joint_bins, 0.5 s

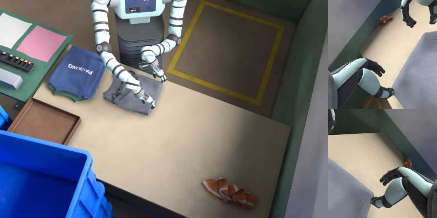R joints 64 17 -42 49 84 -65 -9, 620 -31 900, -1 0 -100, 58 81 0, 44, tips 13 11 104, 18 68 105, 4 68 105. L joints 33 -1 -35 97 46 -159 147, 448 62 901, 0 0 -100, -69 -72 0, 44, tips 13 -11 104, 18 -68 105, 4 -68 105. Torso joints 304. Base. Camera 1586 -180 2671, -46 12 -88, 16 99 5

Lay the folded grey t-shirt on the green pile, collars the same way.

128 104 134 70 129 159 74 140 128 128 128 128 128 128 128 128 128 132 150 97 103 117 183 134 139 128 128 128 128 128 128 128 128 128 128 128 128 128
